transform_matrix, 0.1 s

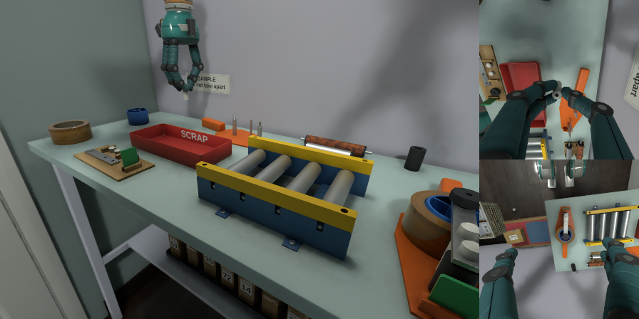R 408 -33 268, 0 0 -100, 0 100 0, 126, tips 0 -75 146, 12 74 147, -12 74 147. L 539 506 122, -1 1 -100, 100 -4 -1, 4, tips 0 11 145, 12 -10 146, -12 -9 147. Base. Camera 165 56 190, 72 55 -42, 61 -79 0
right matrix: -1.000 0.000 -0.004 0.408 0.000 1.000 -0.004 -0.033 0.004 -0.004 -1.000 0.268; gripper: 0.126; thumb: 0.000 -0.075 0.146; index: 0.012 0.074 0.147; middle: -0.012 0.074 0.147
left matrix: 0.040 0.999 -0.012 0.539 0.999 -0.040 0.006 0.506 0.006 -0.012 -1.000 0.122; gripper: 0.004; thumb: 0.000 0.011 0.145; index: 0.012 -0.010 0.146; middle: -0.012 -0.009 0.147
base: 0.000 0.000 0.000

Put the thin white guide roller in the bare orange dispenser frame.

left matrix: 0.123 0.992 -0.018 0.553 0.992 -0.123 0.013 0.454 0.011 -0.019 -1.000 0.122; gripper: 0.000; thumb: 0.000 0.007 0.144; index: 0.012 -0.008 0.146; middle: -0.012 -0.006 0.145
